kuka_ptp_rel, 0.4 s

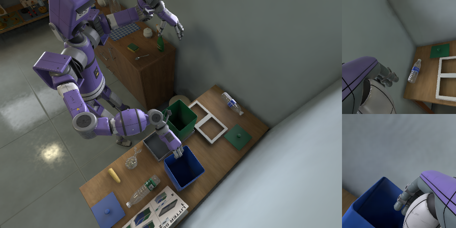R joints 99 52 -93 81 -142 70 -100, 624 -399 297, 17 -18 -97, 75 -61 25, 35, tips 15 22 125, 21 71 125, 4 72 125, -12 73 122. L joints 106 35 -48 100 64 -113 49, 491 150 547, 0 0 -100, -100 0 0, 96, tips 15 12 123, 21 -106 124, 4 -106 125, -13 -107 122. Torso joints 516. Base. Camera 625 -656 1145, -6 48 -88, 98 17 2

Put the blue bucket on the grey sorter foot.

R: PTP_REL {A1 -2.90, A2 -0.75, A3 -0.69, A4 -1.30, A5 -2.10, A6 -2.25, A7 2.50}
R: GRIP(34.6)
L: PTP_REL {A1 0.02, A2 -0.07, A3 -0.05, A4 -0.12, A5 -0.05, A6 0.04, A7 -0.05}
